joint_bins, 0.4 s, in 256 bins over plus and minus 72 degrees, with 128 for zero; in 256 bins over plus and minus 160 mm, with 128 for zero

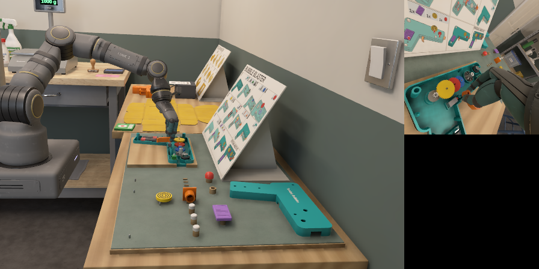R joints -80 52 -75 100 19 59 74, 477 99 59, -3 6 -100, 36 -93 -7, 2, tips 12 30 104, 13 50 105, 6 38 52. Torso joints 474. Base. Camera 451 -1063 442, 11 95 -30, 99 -9 5

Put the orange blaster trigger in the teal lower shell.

128 129 129 129 129 126 128 0 128 128 128 128 128 128 128 128 128 128 128 128 128
